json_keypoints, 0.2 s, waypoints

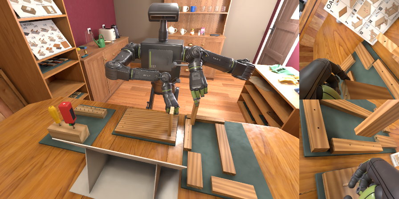R 346 118 828, -2 -15 -99, 70 70 -12, 6, tips 17 32 106, 18 62 108, 6 43 74, -10 40 66, -22 39 59. L 425 246 1000, -1 29 -96, -100 -1 1, 37, tips 15 -11 124, 15 -82 126, 6 -44 67, -10 -42 59, -22 -41 54. Base. Camera 1055 164 1397, -81 -20 -56, -24 97 0
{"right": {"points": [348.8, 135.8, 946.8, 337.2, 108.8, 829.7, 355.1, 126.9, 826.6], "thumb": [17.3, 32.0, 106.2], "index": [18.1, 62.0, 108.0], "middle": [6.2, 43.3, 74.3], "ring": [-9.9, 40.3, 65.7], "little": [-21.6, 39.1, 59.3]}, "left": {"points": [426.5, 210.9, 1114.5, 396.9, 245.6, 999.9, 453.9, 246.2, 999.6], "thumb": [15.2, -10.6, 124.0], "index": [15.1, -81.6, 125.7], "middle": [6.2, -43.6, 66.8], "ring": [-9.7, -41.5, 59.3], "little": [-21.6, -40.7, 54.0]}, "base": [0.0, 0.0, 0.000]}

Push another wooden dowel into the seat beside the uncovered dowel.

{"right": {"points": [347.5, 135.3, 938.5, 336.0, 108.3, 821.5, 353.8, 126.3, 818.3], "thumb": [17.3, 32.0, 106.7], "index": [18.1, 61.9, 108.1], "middle": [6.1, 43.2, 74.4], "ring": [-9.9, 40.2, 65.3], "little": [-21.4, 39.2, 59.4]}, "left": {"points": [426.4, 210.6, 1114.9, 404.0, 245.6, 1000.3, 446.7, 246.1, 1000.1], "thumb": [15.0, -16.5, 123.5], "index": [15.3, -75.2, 125.1], "middle": [6.2, -43.7, 66.7], "ring": [-9.8, -41.6, 59.1], "little": [-21.3, -40.7, 53.9]}, "base": [-0.1, -0.1, 0.000]}
